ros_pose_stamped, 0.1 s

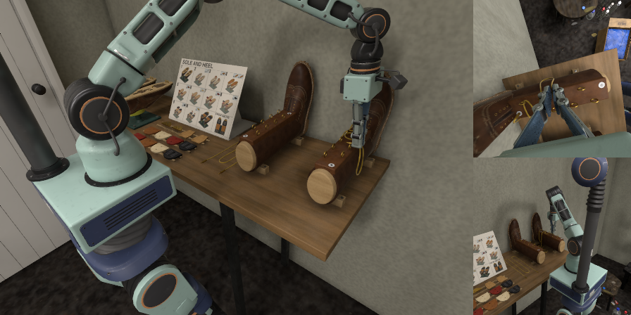R 517 -368 164, 1 -8 -100, -100 0 -1, 6. Base. Camera -147 -558 534, 60 59 -54, 66 -75 -8
pose: {position: {x: 0.5169, y: -0.3681, z: 0.1637}, orientation: {x: 0.706, y: -0.707, z: 0.033, w: 0.024}}
gripper: {position: 0.0058}
base: {forward: 0.0000, left: 0.0000, turn_left: 0.000}

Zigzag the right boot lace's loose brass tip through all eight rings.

pose: {position: {x: 0.5209, y: -0.3639, z: 0.1737}, orientation: {x: 0.704, y: -0.703, z: 0.078, w: 0.070}}
gripper: {position: 0.0000}
base: {forward: -0.0001, left: 0.0000, turn_left: 0.000}
